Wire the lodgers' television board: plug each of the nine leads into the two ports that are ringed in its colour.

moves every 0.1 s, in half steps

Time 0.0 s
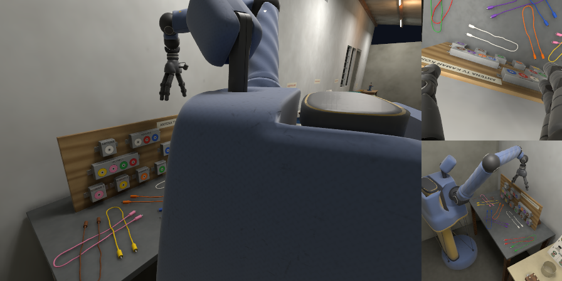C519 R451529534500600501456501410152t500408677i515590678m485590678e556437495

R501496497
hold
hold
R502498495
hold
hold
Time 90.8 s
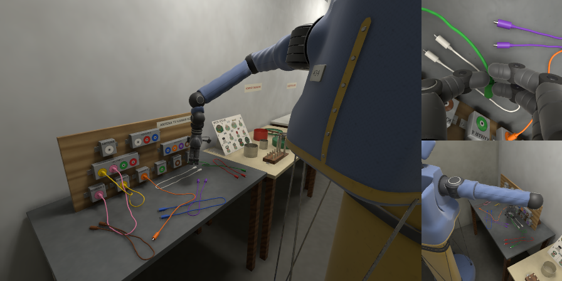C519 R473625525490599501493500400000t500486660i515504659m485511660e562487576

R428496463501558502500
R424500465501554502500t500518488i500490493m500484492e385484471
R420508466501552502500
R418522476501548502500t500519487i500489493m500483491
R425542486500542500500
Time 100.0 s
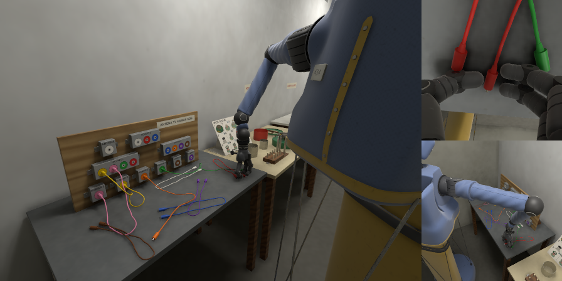C519 R549652536505600496561500579021t500477658i515521659m485522660e594475577

Rt500503501i500498502m500496500
Rt500504500i500496501m500495500
Rt500505500m500495500
Rt500504500i500496501m500495500
Ri500496501m500495500
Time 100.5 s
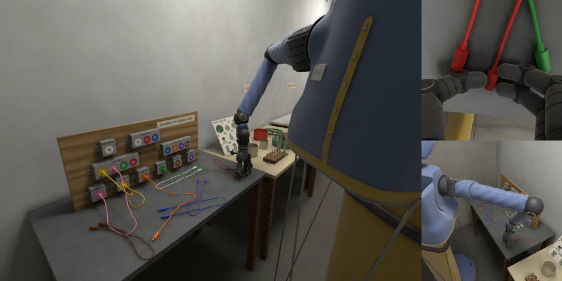C519 R549653536505600496561500579011t500482658i515517659m485516660e594476577

Rt500503500m500495500
Rt500498500i500502501m500495500
Rt500500499i500500501m500499499
R501500497t500502499i500499500m500498498
R501488497i500498500m500499499e500490500
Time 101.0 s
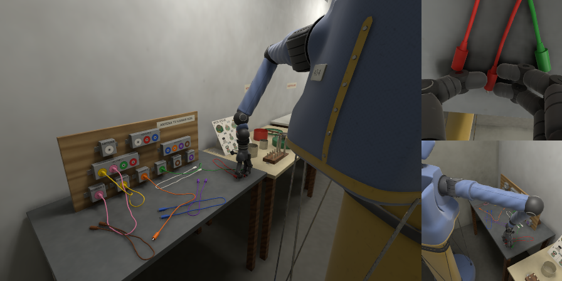C519 R549652536505600496561500579009t500482658i515516659m485513660e594476577

R502472499e504478498
R518460511500496500500t500502499m500498499e529464496
R537458527500492500500t500502499i500498500m500497499e551462492
R554470541500488500500t500503499e559462490
R565486549500484500500t500504499i500497500m500496499e550468490
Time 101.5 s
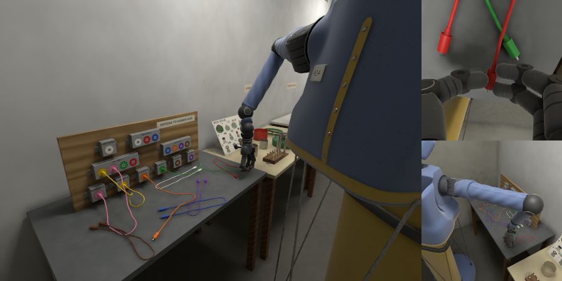C519 R556645542505600497557500582007t500484658i515514659m485512660e604467575

R569498554500484500500t500505498i500497499e540472490
R565506554500484500500i500496498m500495498e525478493
R549518539500486500500t500506497i500495498m500494497e491490500
R534530526500492500500e455498508
R516534510500496500500t500507497m500493497e433508511
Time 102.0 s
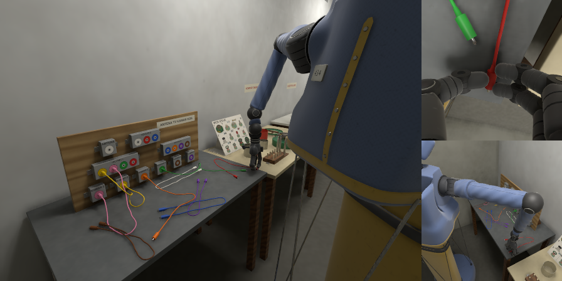C519 R570649554506600496545501589005t500484658i515513660m485512660e606461574

R505528502e436514510
R498516496t500508496i500494497e457510507
R501504497503500501500
Rt500508496i500494497m500492497
hold
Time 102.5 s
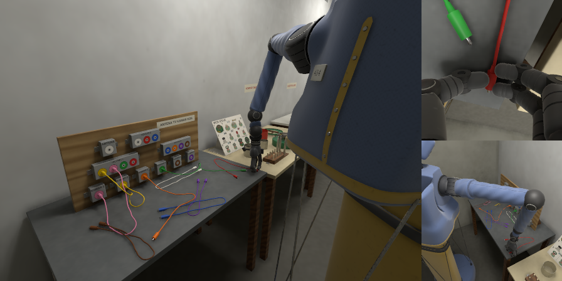C519 R571652554505600497545500589005t500485658i515513660m485512660e598462575

R499504498500500500500t500507496m500493497
Rt500503499i500498499m500497499
Rt500499500i500501500m500501500
Rt500498500i500502500m500502500
Rt500496500i500504500m500504500
Rt500495501i500505501m500505501
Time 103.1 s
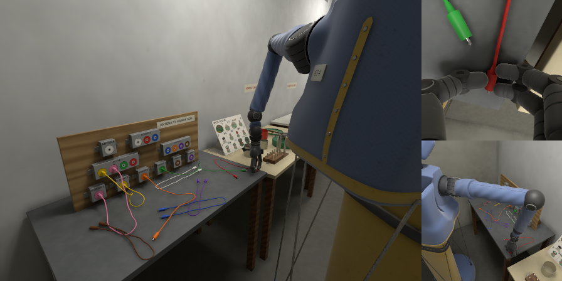C519 R571653554506600497544500590009t500483658i515515659m485514659e597462575

Rt500493501i500508501m500509501
Rt500493501i500509502
Rt500493501i500509502m500505500
Ri500507502
R502498499t500497502i500506503
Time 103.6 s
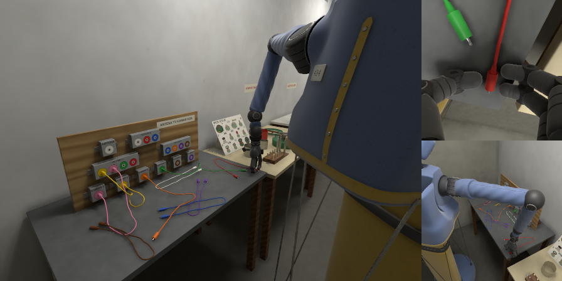C519 R571653554505600497544500590024t500475658i515522658m485522660e597462575

R500480500m500499500
R499458498500498500500t500502501i500502502
R489434496500488500500t500507498i500496499m500497499e539460489
R473422495500478500500t500511495i500492496m500494497e538456487
R446432494500468500500t500501499i500499499m500499500e516472492
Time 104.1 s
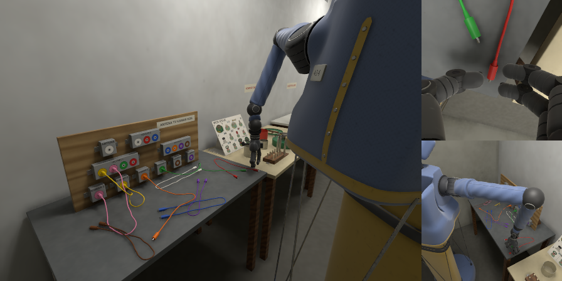C519 R570643554505600498539500592021t500478658i515523660m485520659e605454573

R420452493499460498500t500498501i500500501m500502501e486498502
R406476493499460498500e460520510
R405496495500462500500e449534513
R429524495500470500500t500499501
R460544494500480500500
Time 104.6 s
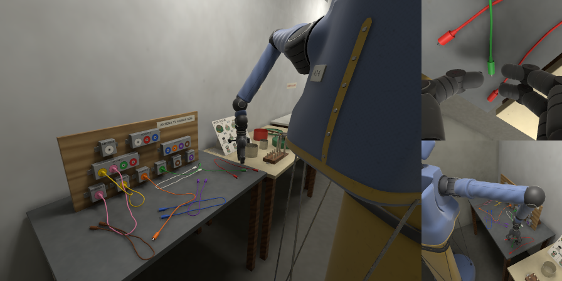C519 R548635554506600500506500600021t500478658i515522660m485521660e597458575

R485546496500490500500
R497536497
R503520497
hold
R501498497
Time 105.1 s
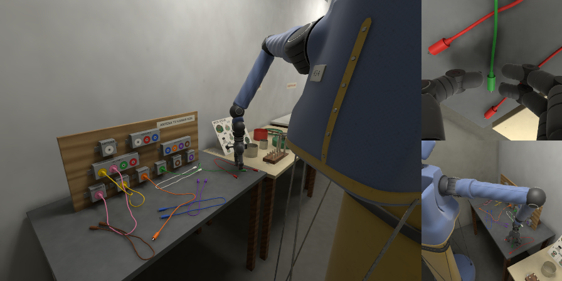C519 R545645553507600500499500600021t500477659i515522660m485521660e590464576

hold
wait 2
R502498499
R504498498
hold
hold
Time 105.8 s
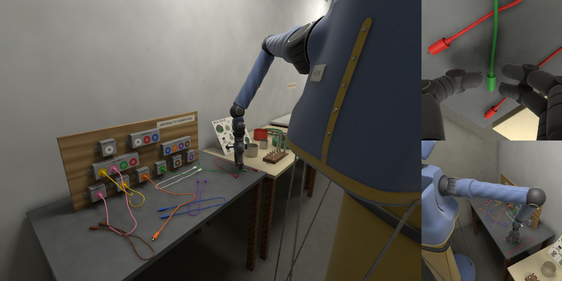C519 R545645553506600500499500600021t500477659i515522660m485521660e589464576

hold
R504504498500498500500
R506512499500496500500
R506516499500494500500e468504502
R506518499e459502501
R508522498e463510502
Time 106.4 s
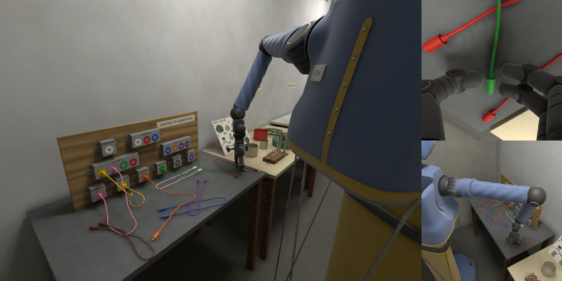C519 R547649553507600500496501600021t500477659i515522660m485521660e584464576

R505520497e472512502
R504514498
R504506498
R503502497
Ri500500501
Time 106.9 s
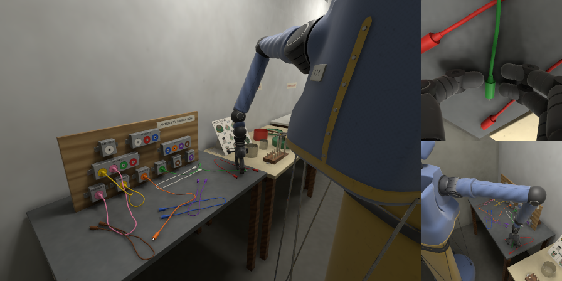C519 R547652553506600500496500600021t500477659i515521659m485521660e581466576

R501500497500498500500
R501500497
R501500497500500500500
Rt500503499i500498501m500498500
Rt500505500i500496501m500496500
Rm500495500
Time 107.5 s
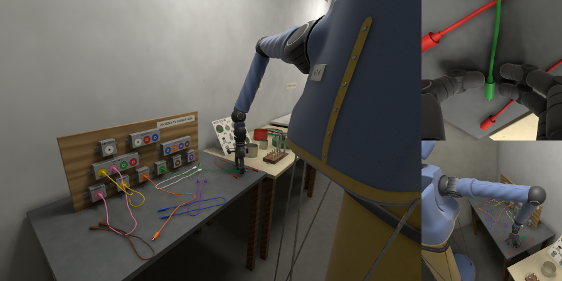C519 R547652554506600500496500600017t500480658i515519659m485519660e581466576

Rt500504500i500496501m500495500
Rt500503500i500496501m500495500
Rt500503500i500496501m500495500
Rt500499500i500496501m500500501
Rt500498500i500496501m500501500
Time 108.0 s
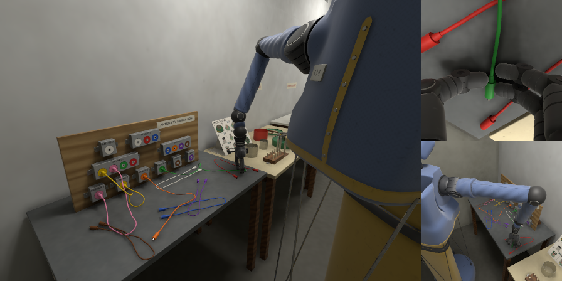C519 R547652554506600500496500600008t500484659i515514659m485514660e581466576

Ri500496501
Ri500496501
Ri500496501
Ri500496501
Ri500496501
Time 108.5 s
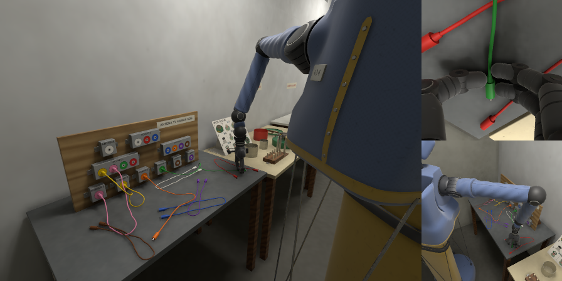C519 R547652554506600500496500600007t500482659i515508660m485515660e581466576

Ri500496501
Rt500503499i500499500m500498499
Rt500507497i500497498m500495498
Rt500505498i500499499m500497499
R502484495m500497499
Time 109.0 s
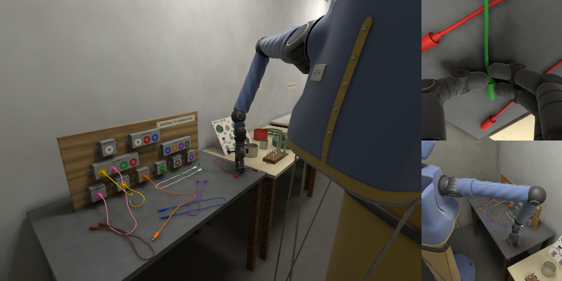C519 R547652554506600500496500600003t500484658i515505659m485515660e581466576

R500464496
R497438495500508500500m500497499
R495416494502518499500t500504499i500498499
R484408483502528499500m500496499
R468412473502538499500t500505498i500497498m500495498
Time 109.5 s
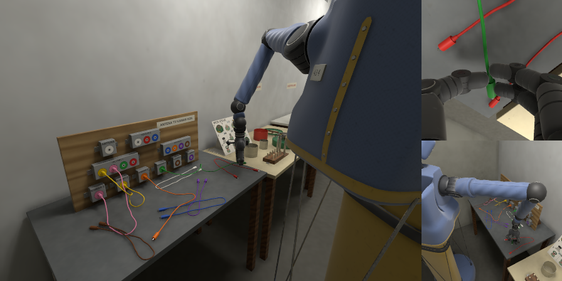C519 R545636552506600500508499600002t500485658i515505660m485514660e589454575

R456418467501544497500i500496498e531482495
R450426464501546497500t500506497m500494497
R448434460501550497500i500495498
R447440456501552497500m500493497
R443446454501552497500t500507496i500494497
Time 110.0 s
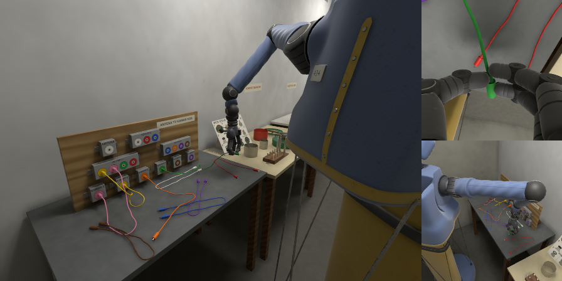C519 R532616542507600499550498587001t500485658i515505660m485514660e594451573

R442452452503552497500t500508496m500492497
R442458452503554497500m500492496
R442464450500556496500t500509495i500494496e474538510
R442468450500556496500i500493496m500491496
R442470450501556497500t500510495
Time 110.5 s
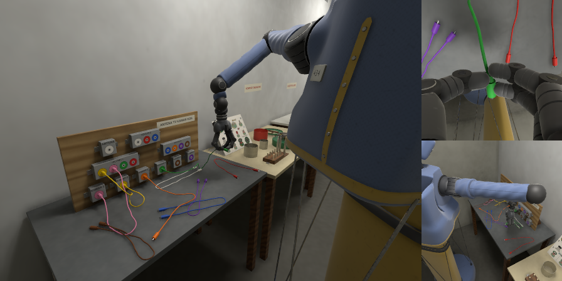C519 R517606530509600496586495551001t500485658i515504660m485514661e588459575

R445474448501556497500t500510494i500492495m500490495
R445476448500558496500
R445480448498558496500t500511493m500489494
R446482450498558496500
R444482451499558498500t500512493i500491495m500488494
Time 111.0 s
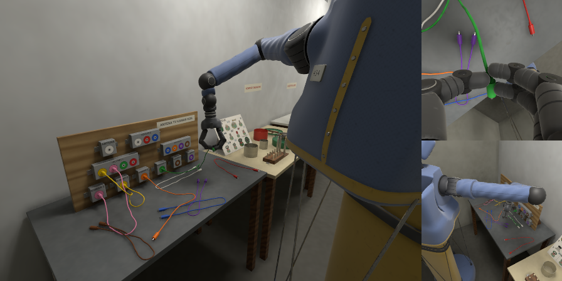C519 R503601518508599492600492505001t500486659i515504660m485514661e576469577

R445482448499558498500
R445484448498558496500
R444488451498558496500t500514492i500490494m500487494
R442488452499558498500
R442488452499558498500t500515491i500489493m500486493
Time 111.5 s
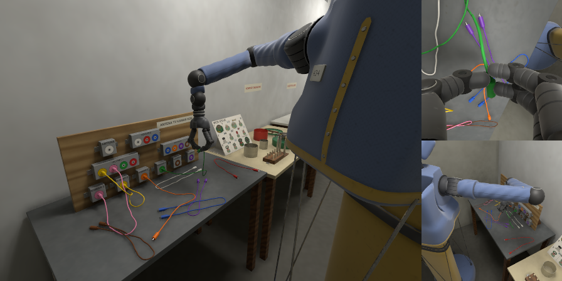C519 R485597503504599486585489448000t500486659i515504660m485514661e563479576

R441490453497558499500
R440494455497558499500t500516490i500488492m500485492
R438494456497558499500
R436496457497558499500
R433500460498556501500t500517489i500487491m500484491
